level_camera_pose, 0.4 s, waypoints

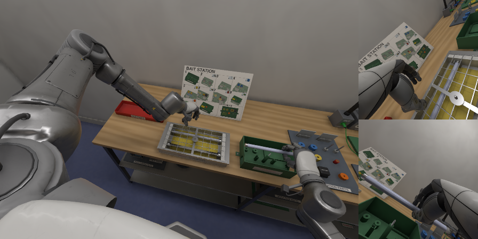R 466 587 317, 16 74 65, 17 -67 72, 11, tips 16 37 134, 26 64 135, 7 64 135, -11 46 61. L 65 627 537, 2 100 2, -69 3 -73, 51, tips 13 -17 134, 26 -84 136, 7 -84 136, -11 -43 71. Base. Head 24 49. Camera 758, 0 75 66, 100 0 0
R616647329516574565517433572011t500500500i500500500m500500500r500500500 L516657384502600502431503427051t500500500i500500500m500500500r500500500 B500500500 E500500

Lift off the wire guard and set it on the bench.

R616647329516574565517433572000t495511497i499496499m500495498 L522658366505600501409505460051
